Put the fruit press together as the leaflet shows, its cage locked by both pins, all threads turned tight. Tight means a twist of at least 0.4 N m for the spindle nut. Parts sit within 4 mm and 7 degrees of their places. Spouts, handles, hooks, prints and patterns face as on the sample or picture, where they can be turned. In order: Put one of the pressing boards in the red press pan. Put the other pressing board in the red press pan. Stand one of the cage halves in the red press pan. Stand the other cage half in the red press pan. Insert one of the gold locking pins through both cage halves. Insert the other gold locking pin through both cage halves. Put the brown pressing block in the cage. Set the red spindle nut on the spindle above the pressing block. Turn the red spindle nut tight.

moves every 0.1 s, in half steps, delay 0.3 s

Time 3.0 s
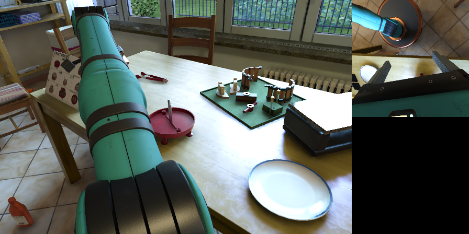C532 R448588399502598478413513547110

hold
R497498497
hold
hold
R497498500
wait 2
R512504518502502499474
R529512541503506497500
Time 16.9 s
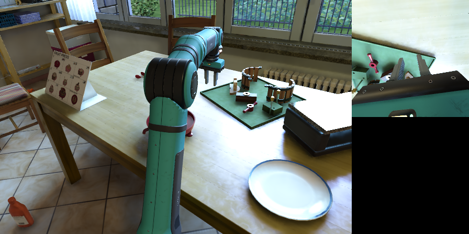C532 R540631526501600510414496552034

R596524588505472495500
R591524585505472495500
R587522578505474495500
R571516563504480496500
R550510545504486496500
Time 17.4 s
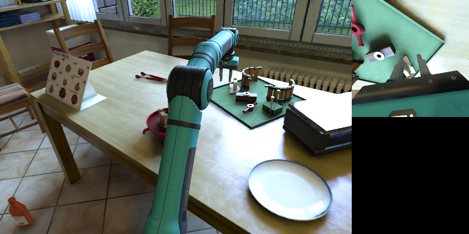C532 R561637546502599514405498532034

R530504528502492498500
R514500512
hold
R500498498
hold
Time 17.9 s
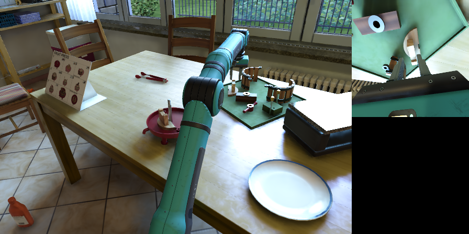C532 R576641560503599516402500518034

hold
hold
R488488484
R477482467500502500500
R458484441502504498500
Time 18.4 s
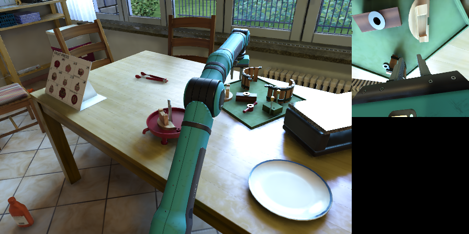C532 R576641560503599517401500517034

R446492425502506498500
R444502419502506500500
R449506425500506500500
R461508444500506500500
R472504460
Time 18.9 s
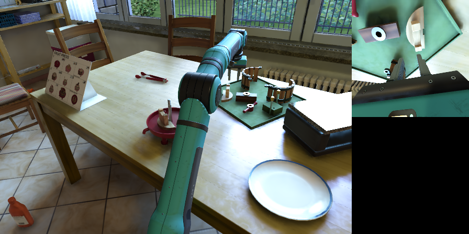C532 R571639553504598517402500519034

R484500478
hold
hold
hold
R498518496
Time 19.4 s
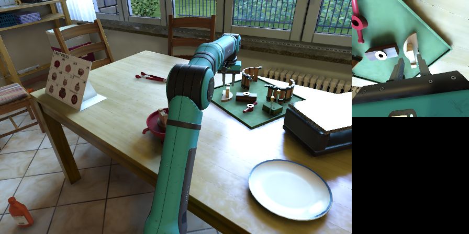C532 R563641541505598517403501522034

R498538496500500502500
R498550496
R500542496
R500524496
hold
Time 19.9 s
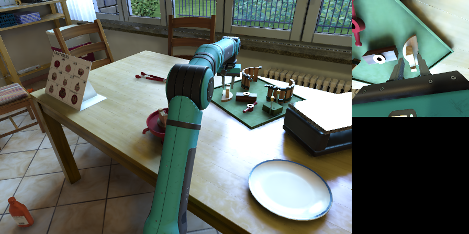C532 R562645541504598517403500522034

hold
R498498498500502500474
hold
hold
hold
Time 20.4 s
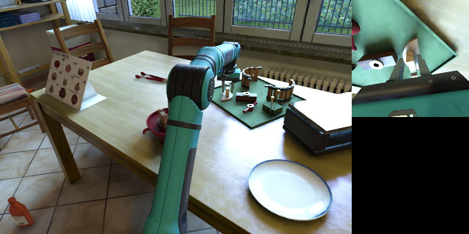C532 R562650541504598517403500523033

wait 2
R498472496500498500500
R492448488500496500500
R469430465500490500500
R445428437500484500500
R423440415500478500500
R414454404500476500500
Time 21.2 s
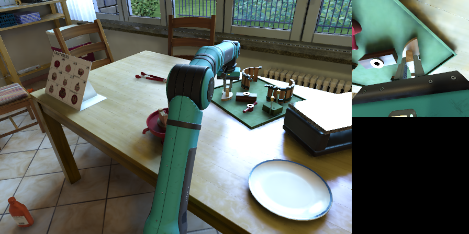C532 R562647540504599517403500522017

R411470401500474500500
R409476399498474502500
R409478399498472502500
R408478399500474502500
R409476399500474500500
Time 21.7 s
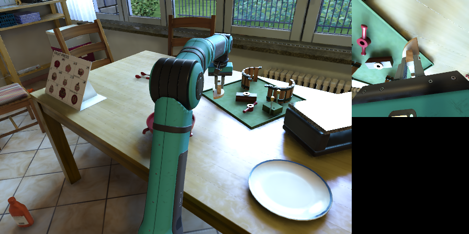C532 R546636524501599517400500507017

R408476400500474500500
R409476399500472500500
R408478400499472502500
R409480399499474502500
R409486400501474503500
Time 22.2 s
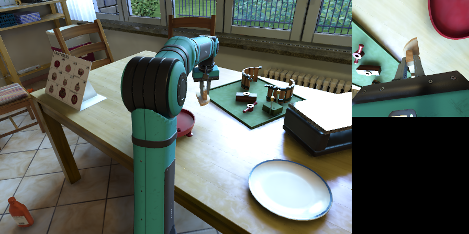C532 R526632502498599517401500486017

R415498406501476503500
R427510416502478501500
R448522443500484500500
R472526467
R488520486
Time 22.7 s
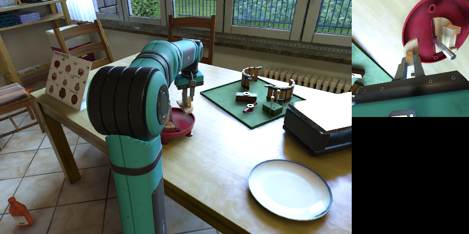C532 R506629480494598517406500467017

hold
hold
hold
R495510494
R489522492500498500500
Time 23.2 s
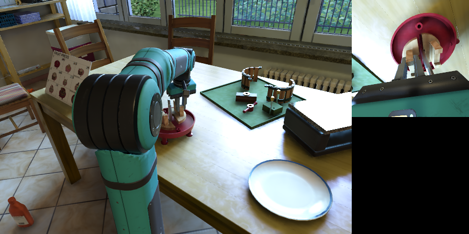C532 R500634473493598516408500460017

R487530491
R492526494
R496516495
hold
R500498497
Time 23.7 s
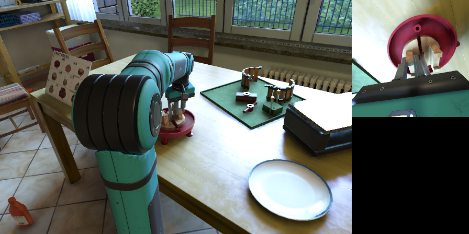C532 R498638472493599516409500459017

hold
hold
R500498497500500500512
hold
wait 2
R500484497
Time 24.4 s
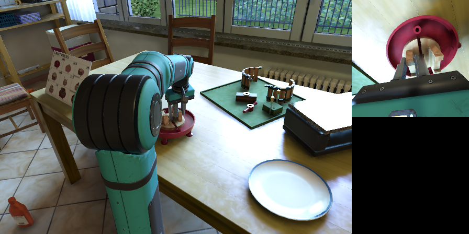C532 R498639472493599516409500459029

R500460497
R500432500
R503412502502500501500
R521416522504504501500
R549440552507508500500
R572470582508514499500
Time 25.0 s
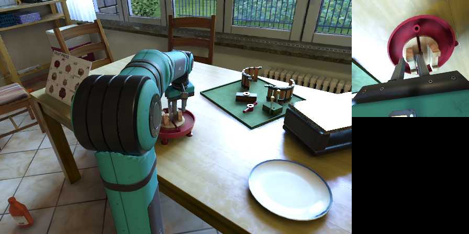C532 R498634472493599516409500459029

R585492598511516498500
R588500601511516498500
R587504600514516497500
R586506601514516497500
R587506600513516499500
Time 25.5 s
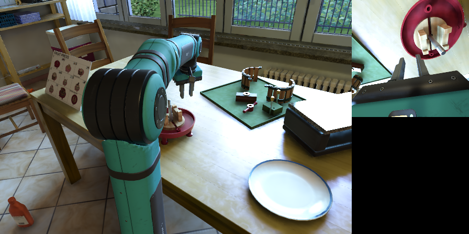C532 R506623482494598520407501465029

R588506600513516499500
R588506600514516500500
R588506601514516499500
R588504602514516499500
R589504602514514499500
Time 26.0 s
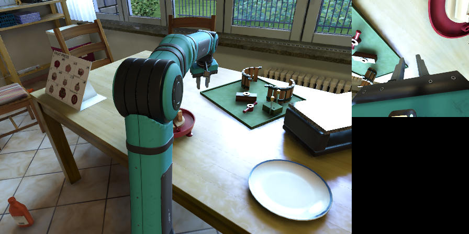C532 R528624507498596530403504478029

R588504600513514501500
R587506601513514501500
R588506601515516502500
R588506602515516502500
R586504600515516501500
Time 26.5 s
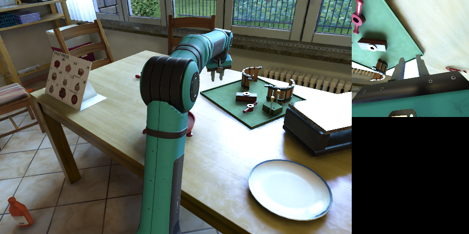C532 R547626530501592539401506489029

R587504600515514501500
R588504599515514501500
R587504600515514501500
R587506602514514503500
R584508595514514503500
